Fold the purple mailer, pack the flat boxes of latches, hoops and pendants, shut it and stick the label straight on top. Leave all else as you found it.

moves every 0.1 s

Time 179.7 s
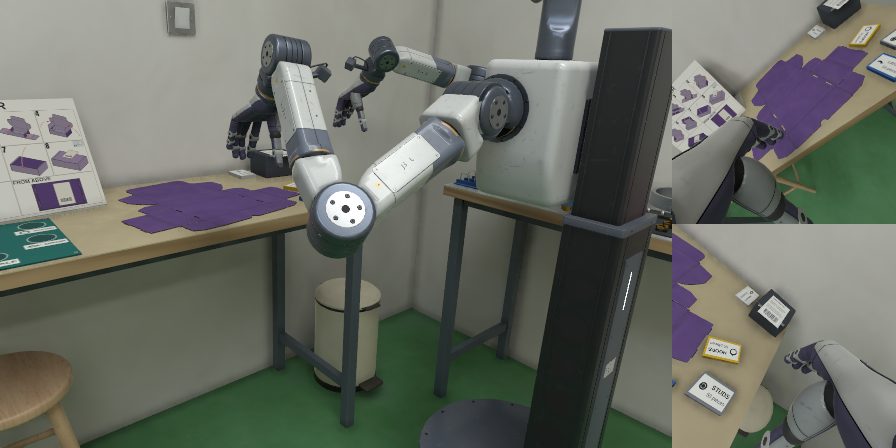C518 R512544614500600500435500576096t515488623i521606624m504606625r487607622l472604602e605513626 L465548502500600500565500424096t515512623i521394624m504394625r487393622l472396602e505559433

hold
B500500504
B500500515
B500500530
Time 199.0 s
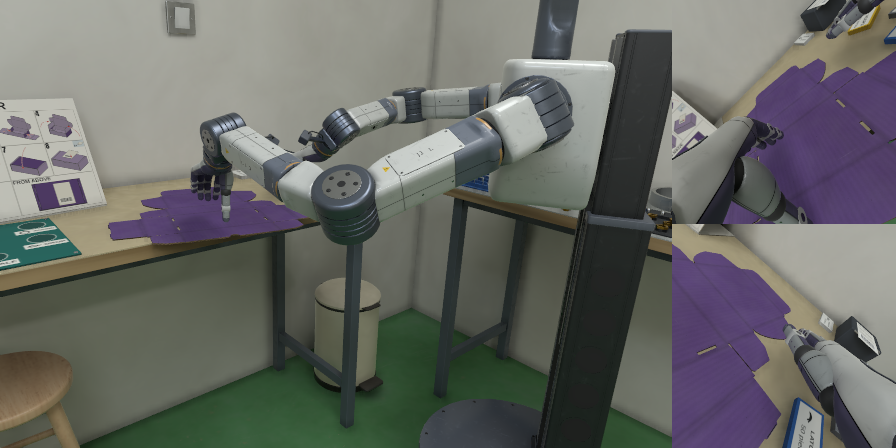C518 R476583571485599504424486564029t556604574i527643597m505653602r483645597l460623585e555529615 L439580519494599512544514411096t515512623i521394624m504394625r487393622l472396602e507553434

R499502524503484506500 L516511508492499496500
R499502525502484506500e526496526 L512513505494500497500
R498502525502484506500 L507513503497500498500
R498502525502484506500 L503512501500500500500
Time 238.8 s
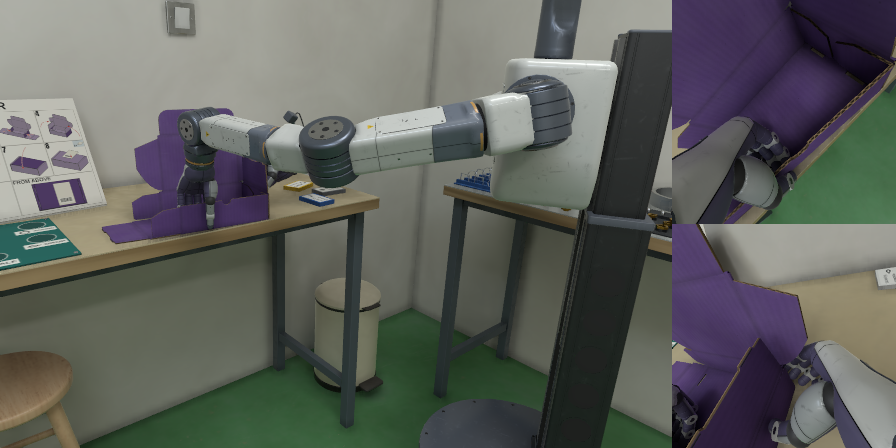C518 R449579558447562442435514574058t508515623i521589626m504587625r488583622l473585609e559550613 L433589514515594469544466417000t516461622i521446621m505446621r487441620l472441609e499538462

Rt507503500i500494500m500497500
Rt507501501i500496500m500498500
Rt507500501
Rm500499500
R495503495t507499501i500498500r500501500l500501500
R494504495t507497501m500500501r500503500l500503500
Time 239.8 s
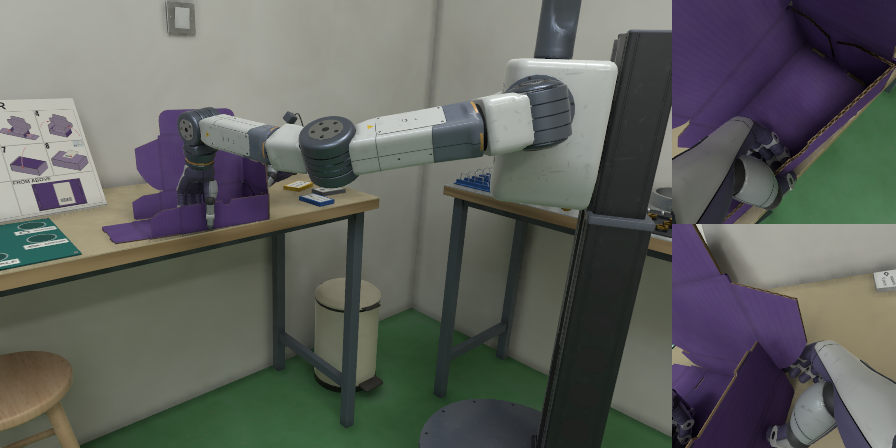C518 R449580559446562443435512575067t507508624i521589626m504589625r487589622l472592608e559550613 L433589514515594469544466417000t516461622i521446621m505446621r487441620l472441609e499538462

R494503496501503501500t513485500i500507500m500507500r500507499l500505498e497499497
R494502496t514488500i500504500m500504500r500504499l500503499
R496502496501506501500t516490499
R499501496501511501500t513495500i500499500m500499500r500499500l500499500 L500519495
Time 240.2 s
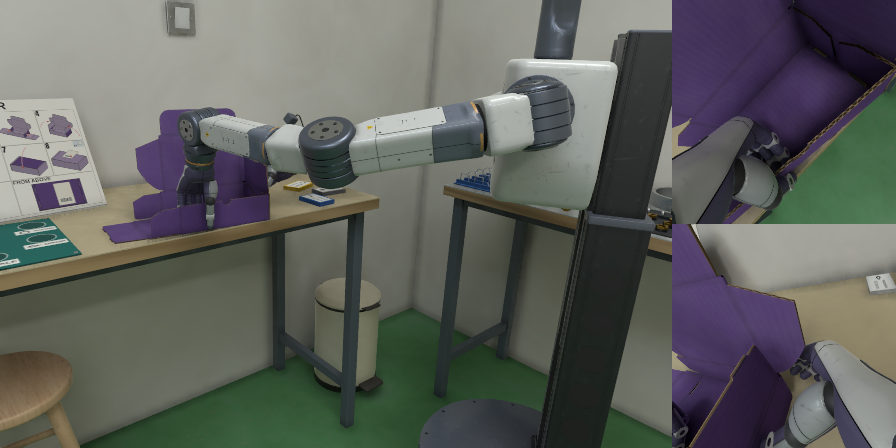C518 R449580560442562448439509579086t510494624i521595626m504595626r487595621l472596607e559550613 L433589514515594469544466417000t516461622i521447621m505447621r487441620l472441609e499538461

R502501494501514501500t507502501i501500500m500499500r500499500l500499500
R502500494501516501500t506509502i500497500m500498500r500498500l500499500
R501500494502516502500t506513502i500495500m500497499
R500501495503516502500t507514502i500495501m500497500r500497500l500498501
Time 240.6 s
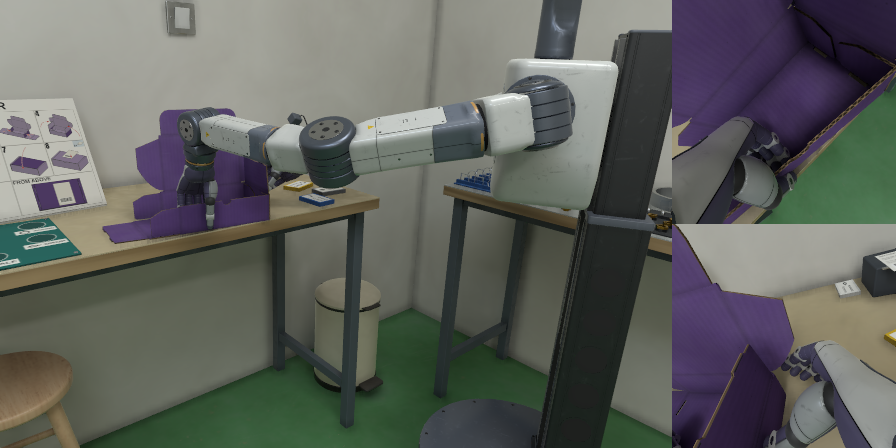C518 R452578560431562462456506590077t506499624i521591626m504592625r487593621l472594607e558553609 L433589514515594469544466417000t516461622i521447621m505446621r487441620l472441609e499538462

R498503495503513502500i500496501m500497500e490502485
R496503495503510502500t509512501i500496500m500497500r500496500l500497502
R495503496504507501500t509509501i500498500m500498500
R495503496504506501500t509509501i500498500m500498500r500496500l500496501
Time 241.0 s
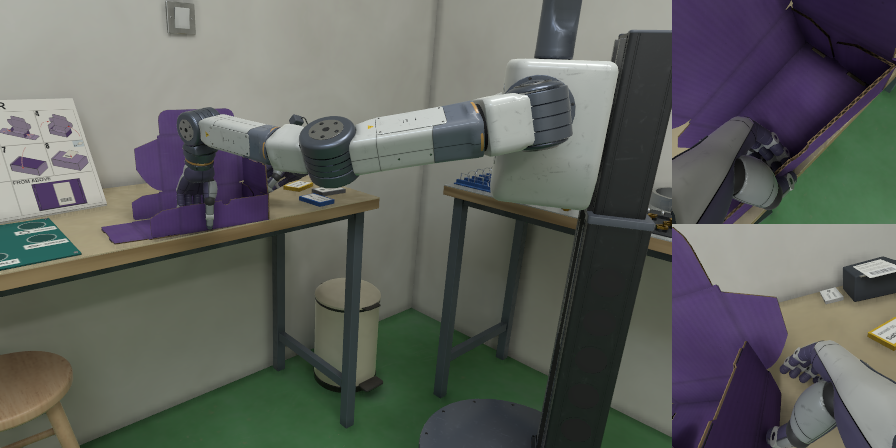C518 R453578559427562472465501594067t506506624i521587626m504589625r488589621l472590609e556554606 L432589514515594469544466417000t516461622i521447621m505446621r487441620l472441609e499538462

R495503496504506502500t509508501i500497500m500497500
R496503496504506502500t509509501m500497500r500497500l500498500
R495503496505506502500t509508500i500497499m500497500
R495502496506506502500t508509500i500496499m500496500r500496500l499500499
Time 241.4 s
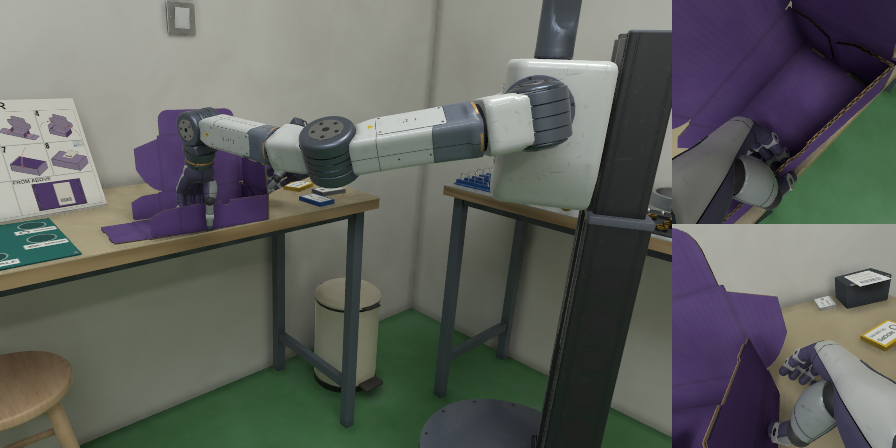C518 R454578558424562480470494595056t507513624i521582626m504585625r488586621l473584611e554554603 L432589514515594469544466417000t516461622i521447621m505447621r487441620l472441609e499538462

R495501495508506502500t508508500i500495499m500494500l499501499
R496500495511506502500t508509499i500493499m500492499r500496500l499500498
R496499494513505502500t507497500i500501500m500498500l499502498
R496498495514505501500t508495501i500502500m500500501r500497500l500500499
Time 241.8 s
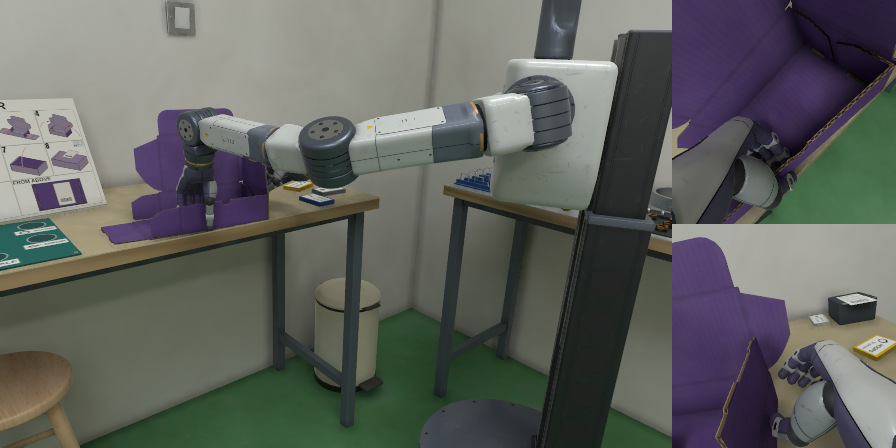C518 R454577557422563495476477594044t509519623i521579625m504579625r488581621l473583610e551554598 L432589514515594469544466417000t516461622i521447621m505447621r487441620l472441609e499538462

R496498494514504501500t509492502m500501501l500500499
R496498493513502502500t510492502e491493488
R496499493513500502500t511492501i500499500
R495499493514499502500t512491501l500499500
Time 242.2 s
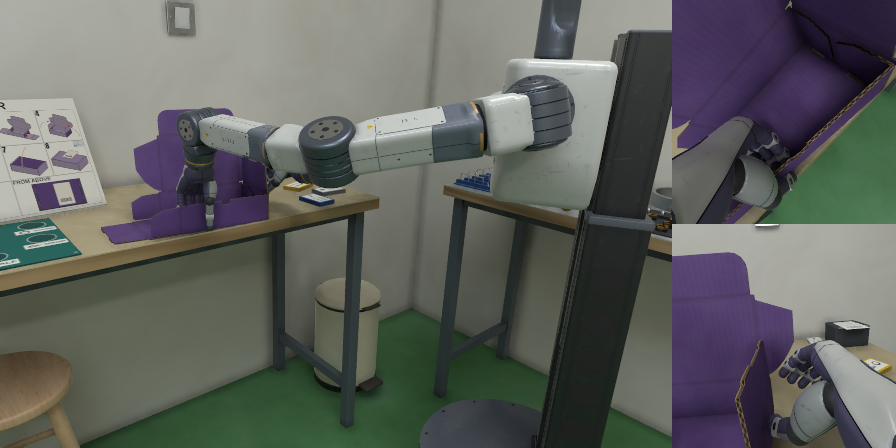C518 R454575556421561510478458588046t510519624i521579625m504580626r488580621l473582609e548551594 L432589514515594469544466417000t516461622i521447621m505447621r487441620l472441609e499538462

R495499493514499502500t513491501
R495499493513498503500t513490501
R495499492513498503500t514490501
R495499492513498502500t515491501i500499500m500499499r500499500
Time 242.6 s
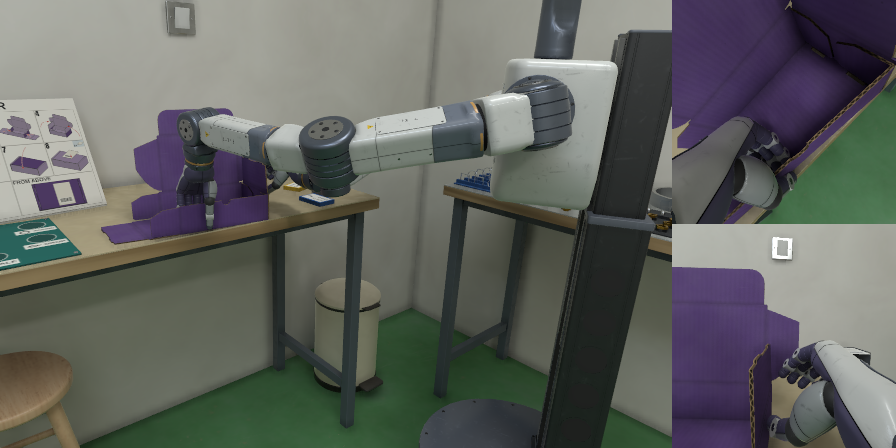C518 R454574555419555520477440576048t511517624i521579625m504579626r488580621l473581609e547550592 L432589514515594469544466417000t516461622i521447621m505447621r487441620l472441609e499538462

R494500492513496500500t515491501e495493495
R493500492512494499500t513494501m500499500l500499500e496491499
R492501492510492497500t509496500e497491502
R492501492509492496500t508497500i500499500m500499500r500499500
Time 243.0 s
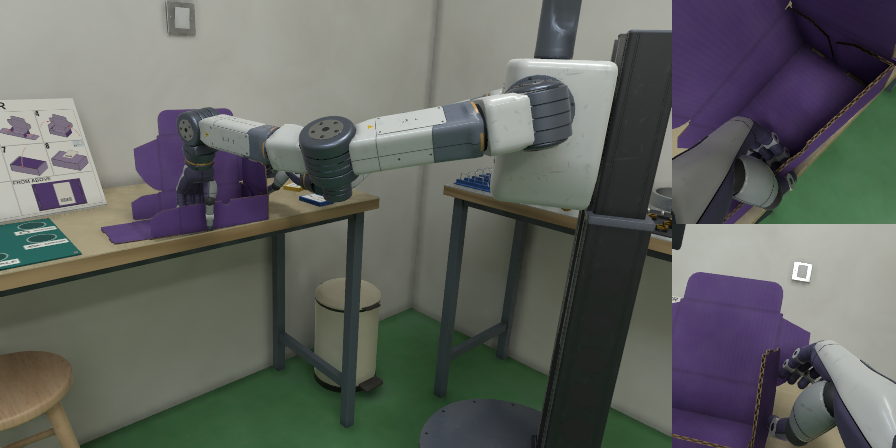C518 R454573554419554522469428562047t511517624i521578625m504578625r488579621l473580609e546546593 L432589514515594469544466417000t516461622i521447621m505447621r487441620l472441609e499538462

R492501492509492496500t507498500
R493501493510491496500t507499501i500498500m500498500r500498500l500499500
R493502494509490496500t505503501m500499500
R494502494506488496500t505508500i501496500m500498500r500498500l500498500
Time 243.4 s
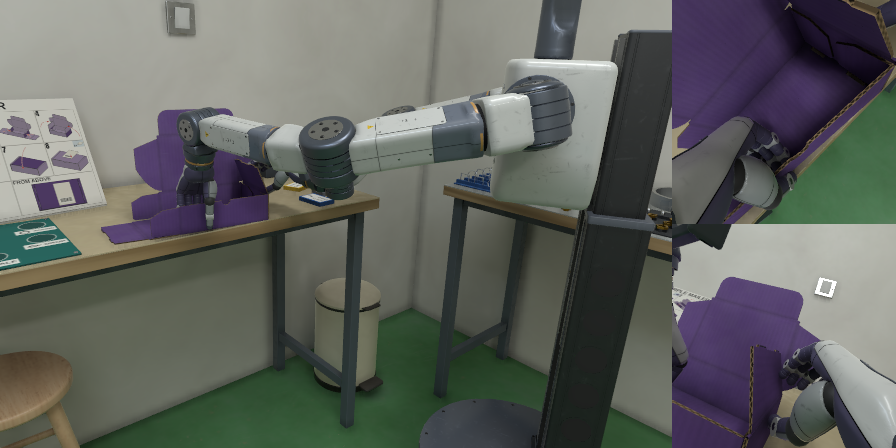C518 R453573552420557520456423546044t511518624i520578625m504577625r488577621l473579609e546542597 L432589514515594469544466417000t516461622i521447621m505447621r487441620l472441609e499538462

R494503495504488496500t505513498i501492499m500496499
R494503495504487496500l500498500e503488512
R493502495505487495500m500497500r500499500e503486512
R493502495504487495500t505506500e504487512
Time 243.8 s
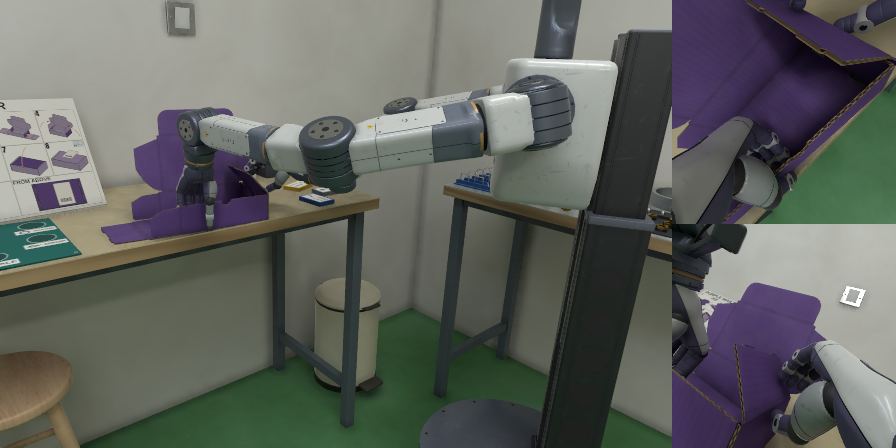C518 R452573551422561510444423531034t510524623i520573625m504573625r488576621l473577609e548537603 L432589514515594469544466417000t516461622i521447621m505447621r487441620l472441609e499538462

R493502495504487495500t505504500i500497500r500499500e504486512
R493502495504487494500t505503500
R493503495504487493500t505502500
R493503495503487493500t505500501i501500501m500501501r500499500l500499500
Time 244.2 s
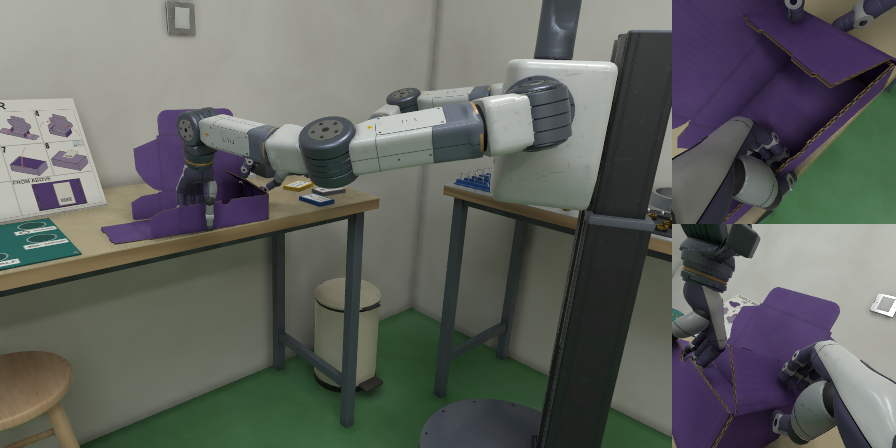C518 R451573550427568500433427515034t510523623i520572625m504572625r488575621l473577609e549531608 L432589514515594469544466417000t516461622i521447621m505447621r487441620l472441609e499538462

R494504495503488493500t505498501m500501500
R494505495503488492500r500498500l500498500
R494505495504488491500t507498501i501500500r500499500e500483502
R494505494504488491500t508499501m500499500r500499500e499481501
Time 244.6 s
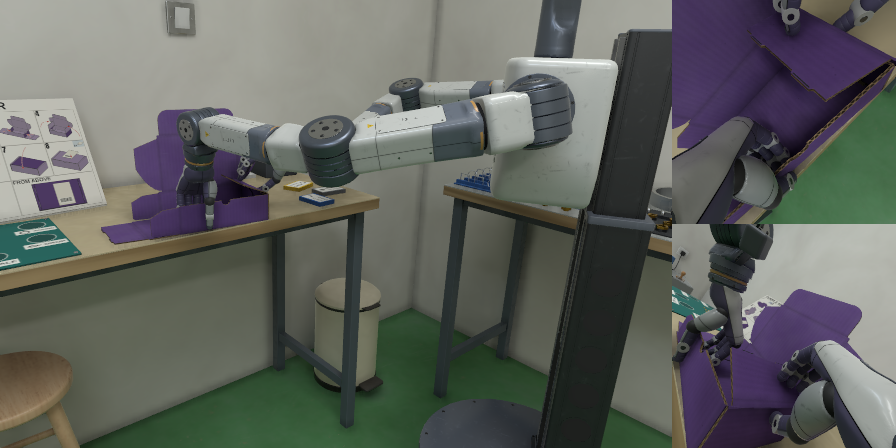C518 R451573549436576493424435499038t510521624i521573626m504573625r488573621l473575609e551524611 L432589514515594469544466417000t516461622i521447621m505447621r487441620l472441609e499538462

R494505494504488492500t508499501i501499500e499482499 Le501506499
R494506494503488492500t509501501e498483498 Le501504499
R494505495502492494500t509501500i500498499e498488497
Rt509503500e498497497
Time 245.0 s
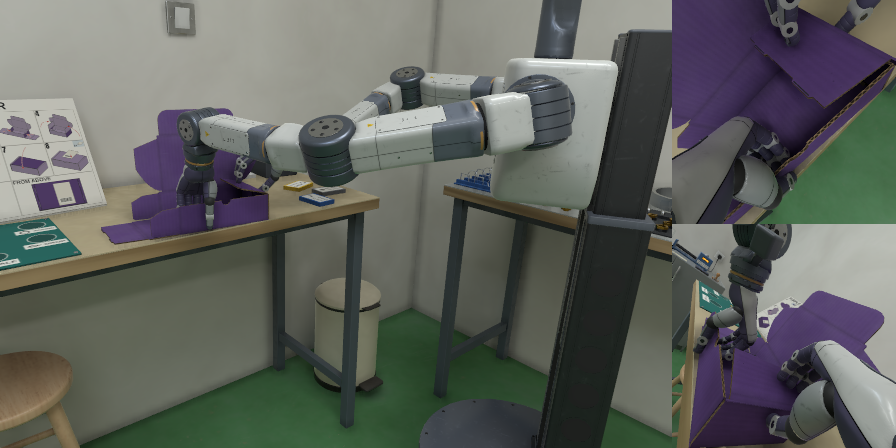C518 R450574549443582489420442486040t513518625i521574625m504572625r488573621l473575609e551517611 L432589514515594469544466417000t516461622i521447621m505447621r487441620l472441609e499538461

Rt509504500i500498499
R497505495t505504500i500499500r500495500l500495500
Rt503509499i500497500m500499500
R497505495499499499500
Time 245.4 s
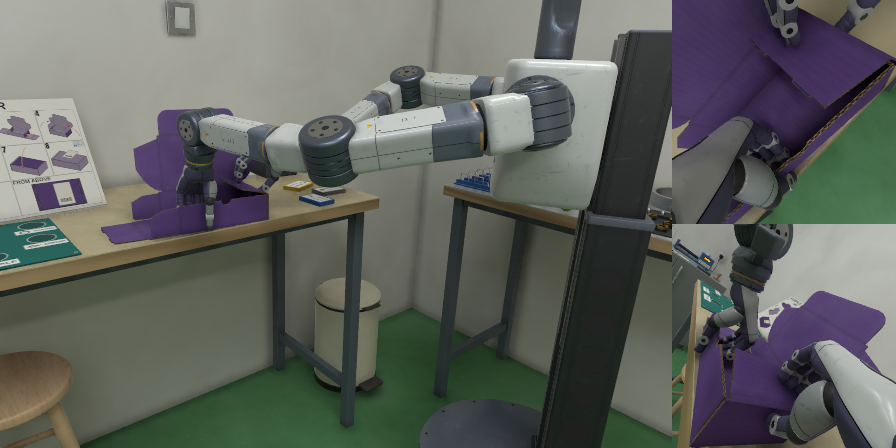C518 R450574548444582489419443485038t512519624i521573625m504572625r488569621l472571609e551516611 L432589514515594469544466417000t516461622i521447621m505447621r487442620l472441609e499538461

R496506495500497497500
R495507495501493494500t504508499
R495508495502490492500
R494508495503490492500
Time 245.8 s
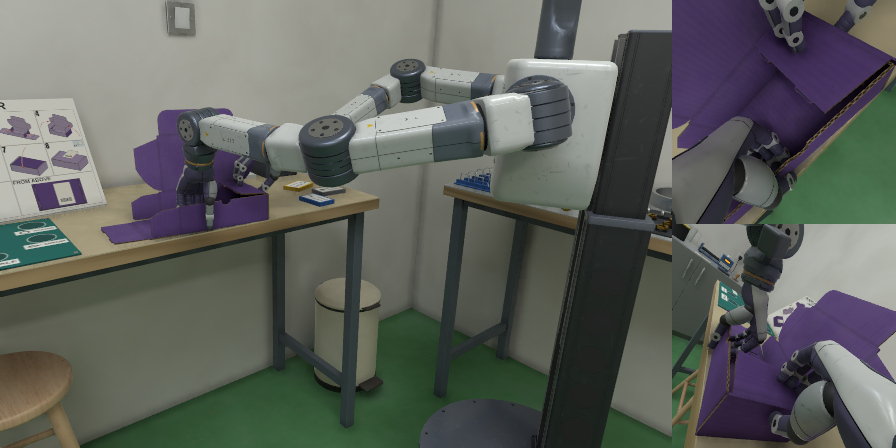C518 R450575548452587485417450475035t511522624i521571625m504572625r488568621l472570609e550512610 L432589514515594469544466417000t516461622i521447621m505447621r487442620l472441609e499538461

R494509494503490492500
R494510494502490491500
R494511495502490491500
R494512494502490491500
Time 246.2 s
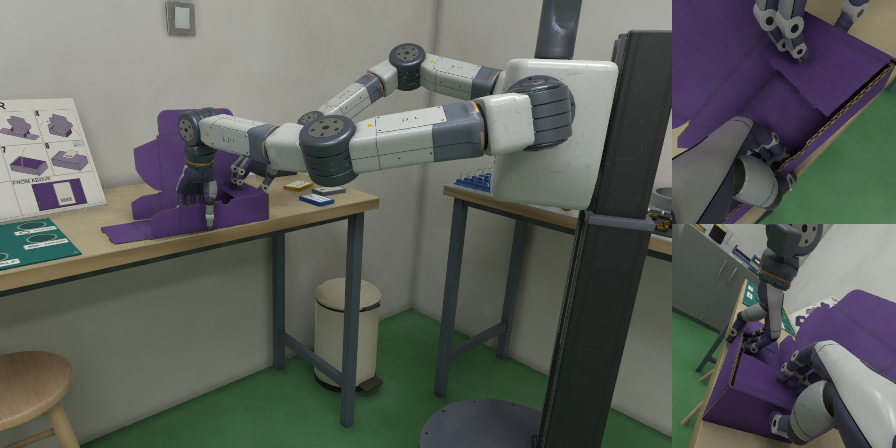C518 R450576547465592483417461461035t511521623i521571625m504572625r488568621l472570609e548503603 L432589514515594469544466417000t516461622i520447621m505447621r487441620l472441609e499538462

R494513495502489492500
R494514496502489492500
R494515497502490492500
R495514497502492492500
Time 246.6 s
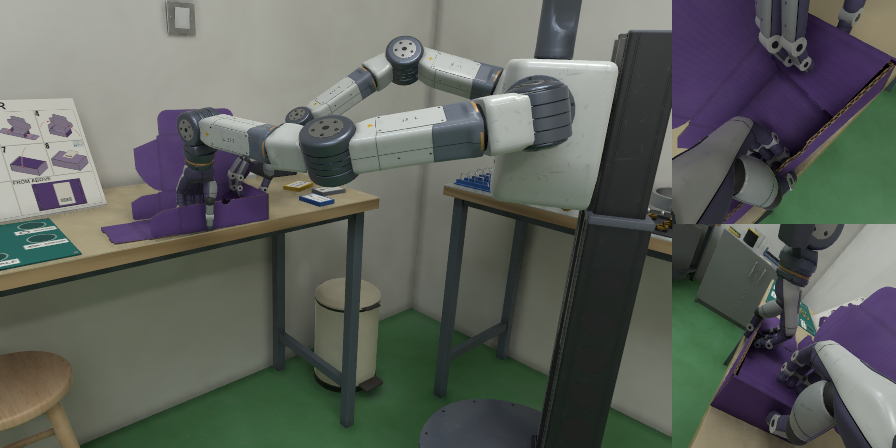C518 R450579547478596482420471447036t513520624i521571625m504572625r488568621l472570609e544499594 L432589514515594469544466417000t516461622i520447621m505447621r487441620l472441609e499538462

R497514498502495493500t501507499e493505488
R497513498503497494500
R498513499503499495500
R498512499503500495500t500505500
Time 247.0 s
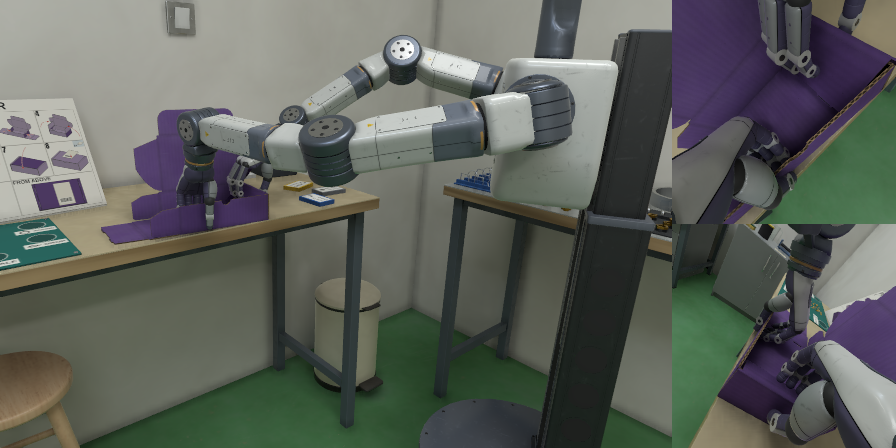C518 R450581547485598486420480443034t513523623i521571625m504571625r488568621l472570609e542499589 L432589514515594469544466417000t516461622i521447621m505447621r487441620l472441609e499538462

R499510500503500496500t499505500i500499500r500499500
R499508500503500497500t499505500i500498500m500498500l500498500e499500496
R500507501503500498500i500497500m500497500e500501501
R501506502m500497500l500498500
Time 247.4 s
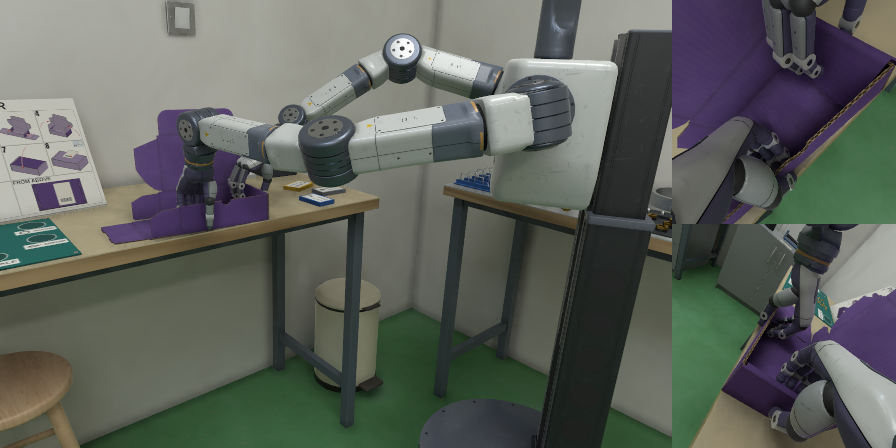C518 R451582547488599490420484442029t513526624i521570625m504570625r488568621l472569609e542498587 L432589514515594469544466417000t516461622i521447621m505447621r487442620l472441609e499538462

R501505502502500499500t499504499i500496499m500497499r500498500l500498500
R501505501502500499500t503505499m500496499r500499500l500498500
R500504501l500498500
R499503501501500499500i500497500
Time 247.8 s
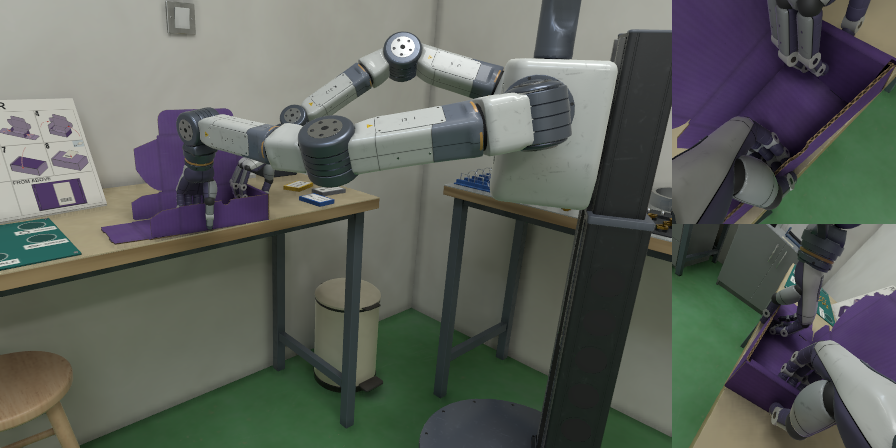C518 R452583548488599491420486442024t515530623i521569625m504569625r488568622l472566609e542497587 L432589514515594469544466417000t516461622i521447621m505447621r487442620l472441609e499538461

Rt501503500i500496500r500499500
Rt501504499i500495499m500496499
R498504501t501506499i500494499l500499500
Rt501507498m500495499r500498500
